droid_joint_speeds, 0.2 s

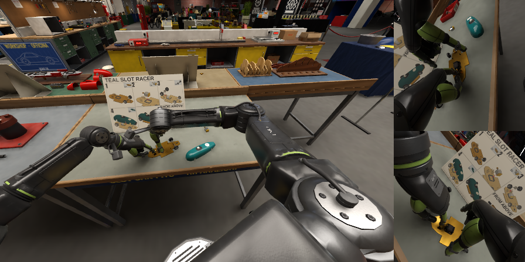R joints 77 33 -83 102 45 -78 70, 542 -89 69, 0 1 -100, 100 2 0, 68, tips 15 -10 124, 15 102 125, 6 44 74, -10 40 66, -21 39 60. L joints 72 21 -79 75 84 -60 -25, 539 7 16, 0 9 -100, -29 95 8, 0, tips 33 -78 94, 29 -112 121, 6 -41 64, -10 -38 58, -22 -38 54. Torso joints 416. Base. Head -30 43. Camera 91 -42 530, 63 -37 -69, -50 -86 0

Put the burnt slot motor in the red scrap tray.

[-0.01, 0.01, 0.00, 0.00, 0.00, 0.01, -0.01, 0.29, 0.000, 0.000, 0.000, 0.000, 0.000, 0.000, 0.000, 0.000, 0.000, 0.000, 0.000, 0.000, 0.000, 0.000, 0.000, 0.00, 0.00, 0.00, 0.00, 0.00, 0.00, 0.00, 1.00, 0.000, 0.000, 0.000, 0.000, 0.009, 0.002, 0.000, 0.000, 0.000, 0.000, 0.000, 0.000, 0.000, 0.000, 0.000, 0.000, 0.000, 0.000, 0.00, 0.00, 0.00]
